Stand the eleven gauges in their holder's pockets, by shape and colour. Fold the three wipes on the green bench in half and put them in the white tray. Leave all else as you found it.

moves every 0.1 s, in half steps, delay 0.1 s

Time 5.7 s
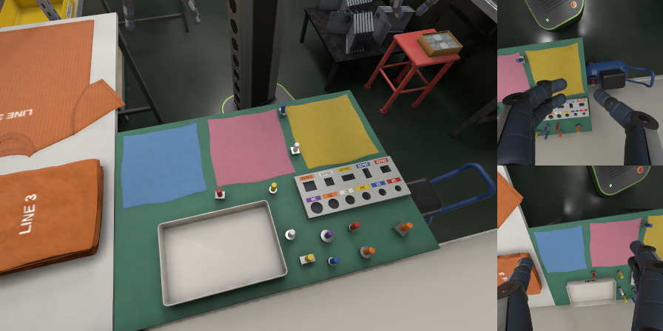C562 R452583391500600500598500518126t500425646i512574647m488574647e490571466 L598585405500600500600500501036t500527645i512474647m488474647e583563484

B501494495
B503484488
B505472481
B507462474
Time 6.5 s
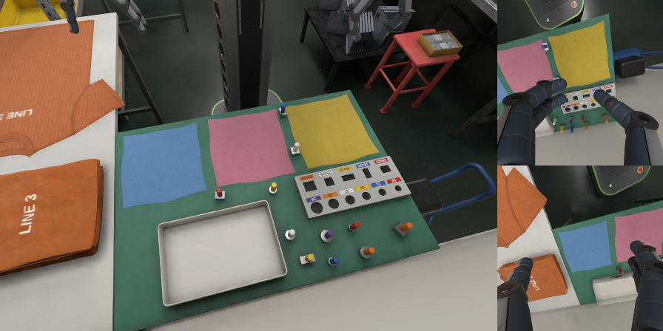C562 R418583385500600500600500505126t500425646i512574647m488574647e468571456 L564585381500600500599500488036t500527645i512474647m488474647e563563464

B509443459
B508447461
B508453465
B507460471
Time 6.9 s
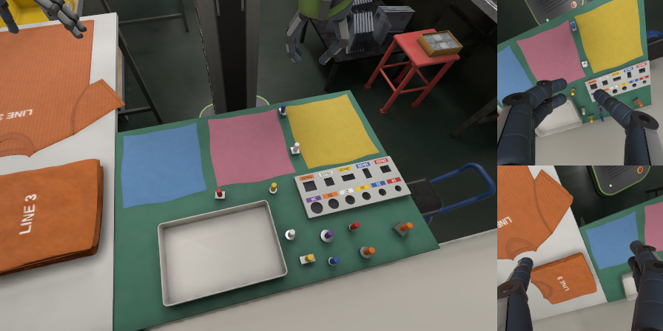C562 R385583384500600500600500494126t500425646i512574647m488574647e443571449 L529585362500600500597500477036t500527645i512474647m488474647e538563445

B506469478
B504479485
B502490493
B506498498
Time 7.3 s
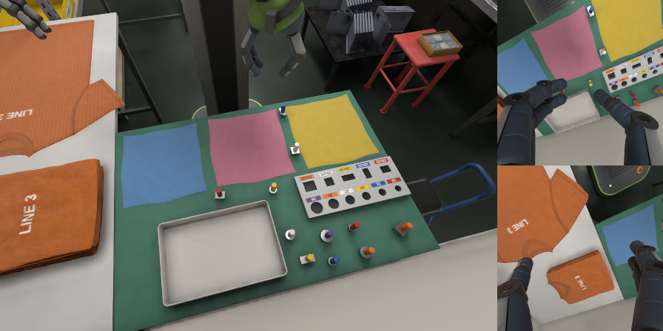C562 R368583385500600500599500488126t500425646i512574647m488574647e427571446 L510585354501600500596499471036t500527645i512474647m488474647e522563435

R508496507 B516500500
B529499500
B539498500
B546497500
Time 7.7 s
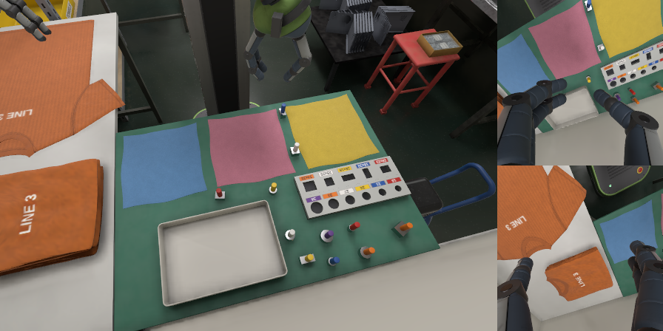C562 R371582380500600499599500488126t500425646i512574647m488574647e429571440 L514584349500600499596500471036t500527645i512474647m488474647e523563429

B548496500
B545497500
B537498500
B526499500
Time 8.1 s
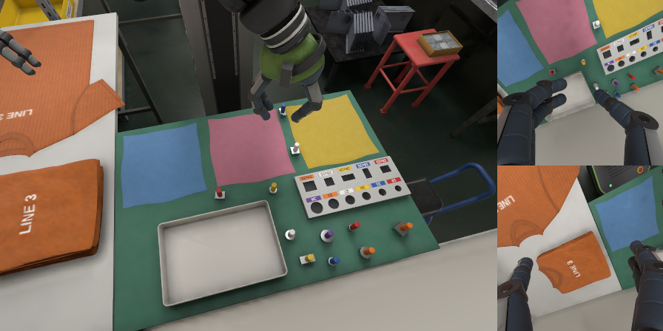C562 R374583354500600500599500487126t500425646i512574647m488574647e432571416 L516586323500600501596500471036t500527645i512474647m488474647e526563405

B513499500
hold
hold
hold
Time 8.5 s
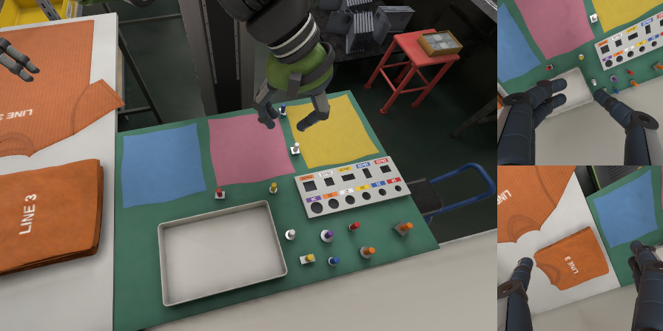C562 R375582353500600500599500487126t500425646i512574647m488574647e433571413 L517585322500600500596500471036t500527645i512474647m488474647e527564402

hold
hold
hold
hold
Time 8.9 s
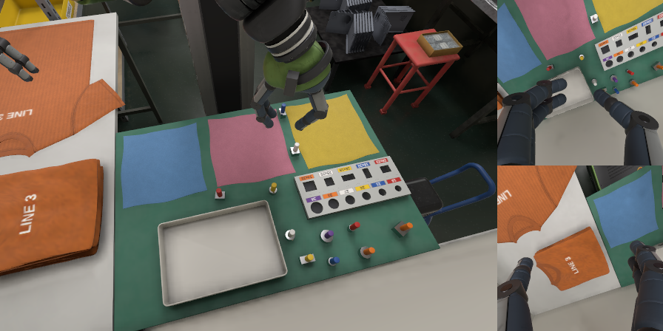C562 R374583353500600500599500488126t500425646i512574647m488574647e433571413 L517585322500600500596500471036t500527645i512474647m488474647e527563402

hold
hold
hold
hold
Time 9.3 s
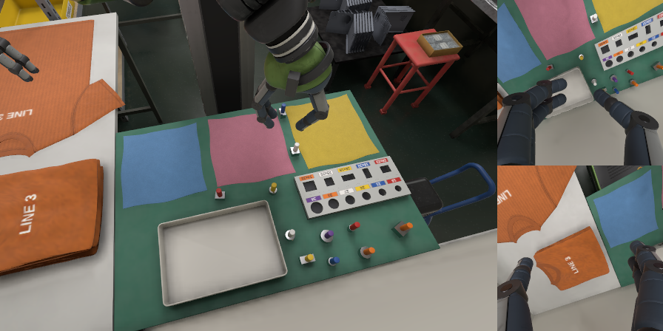C562 R374583353500600500599500487126t500425646i512574647m488574647e433571413 L517585322500600500596500471036t500527645i512474647m488474647e527563402

hold
hold
R502502502 L502502502
R502510504e500512500 L502510504e500512500
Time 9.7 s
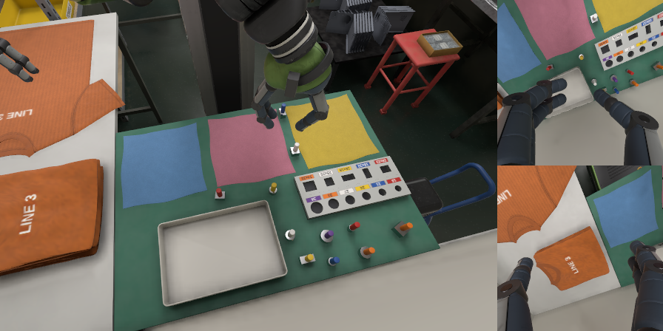C562 R374583353500600500599500488126t500425646i512574647m488574647e433571413 L517585322500600500596500471036t500527645i512474647m488474647e527563402

R502522506e500524500 L502522506e500524500
R502536504e498540498 L502536504e500540498
R502548502e500550498 L502548502e500550498
R502560502e502556502 L502562502e500556500
